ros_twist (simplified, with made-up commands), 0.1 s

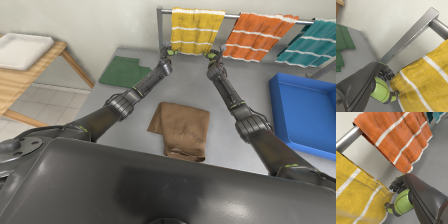R 759 -113 124, 79 58 -21, 55 -82 -16, 40, tips 14 19 124, 21 74 125, 4 74 126, -13 74 122, -28 76 110. L 757 96 119, 82 -52 -22, -50 -85 14, 39, tips 14 -20 125, 21 -74 125, 4 -74 125, -12 -75 122, -28 -77 109. Base. Head 10 62. Camera 87 11 565, 46 8 -88, 17 -98 0

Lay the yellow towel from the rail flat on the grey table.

right_twist: {linear: {x: -0.001, y: 0.032, z: 0.000}, angular: {x: 0.00, y: 0.00, z: 0.00}}
right_gripper: {position: 0.040}
right_thumb: {thumb_x: 0.000, thumb_y: 0.000, thumb_z: 0.000}
right_index: {index_x: 0.000, index_y: 0.000, index_z: 0.000}
right_middle: {middle_x: 0.000, middle_y: 0.000, middle_z: 0.000}
right_ring: {ring_x: 0.000, ring_y: 0.000, ring_z: 0.000}
right_little: {little_x: 0.000, little_y: 0.000, little_z: 0.000}
left_twist: {linear: {x: 0.007, y: -0.023, z: 0.005}, angular: {x: 0.00, y: 0.00, z: 0.00}}
left_gripper: {position: 0.039}
left_thumb: {thumb_x: 0.000, thumb_y: 0.000, thumb_z: 0.000}
left_index: {index_x: 0.000, index_y: 0.000, index_z: 0.000}
left_middle: {middle_x: 0.000, middle_y: 0.000, middle_z: 0.000}
left_ring: {ring_x: 0.000, ring_y: 0.000, ring_z: 0.000}
left_little: {little_x: 0.000, little_y: 0.000, little_z: 0.000}
cmd_vel: {linear: {x: 0.000, y: 0.000}, angular: {z: 0.00}}
head: {pan: 0.00, tilt: 0.00}
